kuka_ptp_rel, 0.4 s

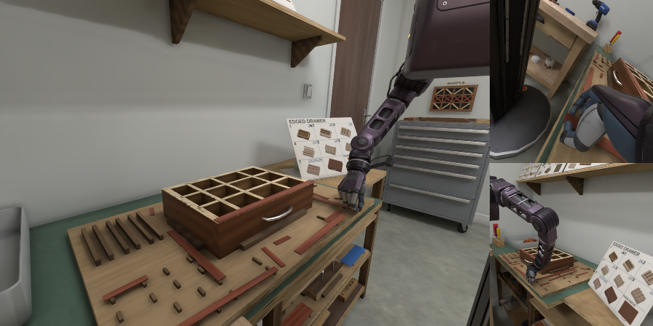R joints 19 72 -84 108 101 -23 -73, 190 -217 28, -17 3 -98, 18 98 0, 7, tips 14 24 91, 15 50 92, 5 37 54, -8 34 49, -18 33 45. Torso joints 791. Base. Camera 106 458 322, 57 -78 -25, -81 -59 0

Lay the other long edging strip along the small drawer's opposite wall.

PTP_REL {A1 -3.30, A2 1.57, A3 -1.14, A4 2.16, A5 -1.45, A6 3.08, A7 -1.80}
GRIP(0.0)
SET_middle({middle_x 0.0, middle_y 0.0, middle_z -1.0})
SET_ring({ring_x 0.1, ring_y 0.9, ring_z -1.7})
SET_little({little_x -0.2, little_y 1.0, little_z -1.6})
